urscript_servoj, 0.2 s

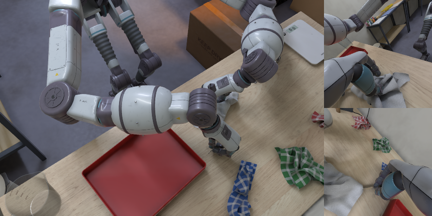R joints 115 34 -68 87 70 -80 22, 873 -99 884, -16 -7 -98, 88 44 -17, 0, tips 17 47 153, 31 64 154, 7 61 151. L joints 109 30 -63 90 106 -88 -57, 727 7 872, 0 0 -100, 42 91 0, 31, tips 21 -33 153, 30 -84 155, 6 -84 154. Torso joints 278. Base. Camera 1069 -467 1790, -41 29 -87, 58 82 0
servoj([2.0081, 0.5987, -1.1904, 1.5101, 1.2156, -1.3878, 0.3854]) # right
rq_move(255) # right
set_thumb([0.017, 0.047, 0.153]) # right
set_index([0.031, 0.064, 0.154]) # right
set_middle([0.007, 0.061, 0.151]) # right
servoj([1.8980, 0.5253, -1.0948, 1.5665, 1.8472, -1.5351, -0.9951]) # left
rq_move(189) # left
set_thumb([0.021, -0.033, 0.153]) # left
set_index([0.030, -0.084, 0.155]) # left
set_middle([0.006, -0.084, 0.154]) # left
set_torso([0.278])
set_base([0.000, 0.000, 0.0000])

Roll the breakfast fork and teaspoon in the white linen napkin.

servoj([2.0075, 0.5981, -1.1912, 1.5106, 1.2159, -1.3891, 0.3861]) # right
set_thumb([0.015, 0.077, 0.140]) # right
set_index([0.029, 0.051, 0.149]) # right
set_middle([0.007, 0.046, 0.142]) # right
servoj([1.8990, 0.5298, -1.0973, 1.5565, 1.8427, -1.5250, -0.9880]) # left
rq_move(204) # left
set_thumb([0.021, -0.036, 0.153]) # left
set_index([0.030, -0.079, 0.155]) # left
set_middle([0.006, -0.080, 0.154]) # left
set_base([0.000, 0.000, 0.0003])
